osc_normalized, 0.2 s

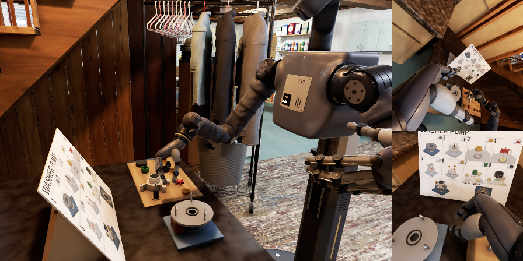R 548 -6 892, 2 57 -82, 100 -3 0, 5, tips 15 32 125, 16 61 127, 6 43 74, -10 40 66, -22 39 59. L 352 408 1143, 22 -97 -11, -88 -25 41, 96, tips 15 12 123, 21 -106 124, 4 -106 125, -13 -107 122, -28 -104 102. Base. Camera 696 717 1281, -29 -91 -29, -95 30 3

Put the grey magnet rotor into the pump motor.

[0.100, -0.210, -0.013, 0.000, 0.002, 0.121, 0.57, 0.000, -0.008, -0.005, 0.004, 0.013, -0.005, 0.000, 0.000, 0.000, 0.000, 0.000, 0.000, 0.000, 0.000, 0.000, 0.000, 0.000, 0.000, 0.000, 0.000, 0.000, -1.00, 0.000, 0.000, 0.000, 0.000, 0.000, 0.000, 0.000, 0.000, 0.000, 0.000, 0.000, 0.000, 0.000, 0.000, 0.000, 0.000, 0.000, 0.000]
